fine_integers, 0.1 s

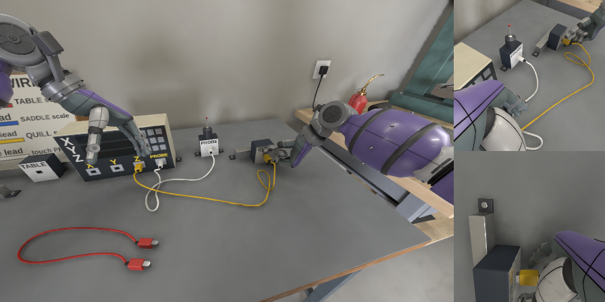R 661 -35 57, 15 94 -32, -3 -32 -95, 16, tips 14 36 125, 21 92 126, 6 40 64, -10 38 58. L 439 286 174, -49 -36 -79, -87 25 42, 96, tips 15 12 123, 21 -106 124, 4 -106 125, -13 -107 122. Base. Camera 205 16 379, 80 15 -58, 19 -98 0
66127,-3547,5724,-18920,1307,-1272,1564,1447,3558,12460,2112,9224,12595,554,4020,6371,-980,3786,5820,43917,28635,17404,16024,-18999,-530,9600,1503,1204,12307,2108,-10568,12423,399,-10621,12529,-1253,-10690,12154,0,0,0

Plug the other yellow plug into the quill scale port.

66140,-3531,5714,-18919,1306,-1273,1289,1492,3678,12439,2112,8924,12595,550,4015,6437,-983,3789,5812,43911,28619,17413,16024,-18999,-529,9600,1503,1204,12307,2108,-10568,12423,399,-10621,12530,-1253,-10690,12154,-6,2,-1
